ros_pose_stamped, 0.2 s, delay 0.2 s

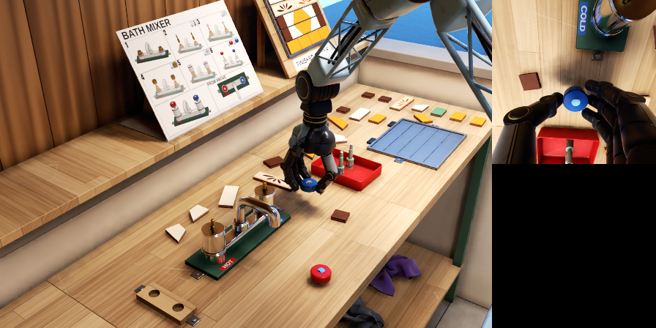R 704 -302 66, 2 0 -100, 100 -1 2, 42, tips 0 -31 176, 30 27 177, 0 34 179, -30 27 177. Camera 111 793 820, 52 -70 -49, -81 -59 -2
pose: {position: {x: 0.7039, y: -0.3016, z: 0.0661}, orientation: {x: 0.711, y: 0.703, z: 0.007, w: 0.008}}
gripper: {position: 0.0418}
thumb: {thumb_x: 0.0000, thumb_y: -0.0309, thumb_z: 0.1761}
index: {index_x: 0.0303, index_y: 0.0271, index_z: 0.1775}
middle: {middle_x: 0.0000, middle_y: 0.0341, middle_z: 0.1789}
ring: {ring_x: -0.0303, ring_y: 0.0268, ring_z: 0.1775}

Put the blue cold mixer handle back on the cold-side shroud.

pose: {position: {x: 0.7198, y: -0.2567, z: 0.1081}, orientation: {x: 0.711, y: 0.703, z: 0.007, w: 0.008}}
gripper: {position: 0.0273}
thumb: {thumb_x: 0.0000, thumb_y: -0.0307, thumb_z: 0.1761}
index: {index_x: 0.0303, index_y: 0.0300, index_z: 0.1778}
middle: {middle_x: 0.0000, middle_y: 0.0291, middle_z: 0.1779}
ring: {ring_x: -0.0303, ring_y: 0.0293, ring_z: 0.1782}
